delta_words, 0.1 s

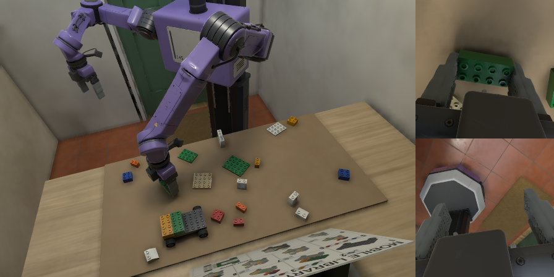R -535 575 877, 0 100 0, -84 0 54, 94. L -205 713 492, 0 100 0, -66 0 75, 62. Base. Camera 754, -7 71 70, 100 10 0

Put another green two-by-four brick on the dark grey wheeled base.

R right 0 L right 11 up 41 near 18 cw 3 close 10 B500500500
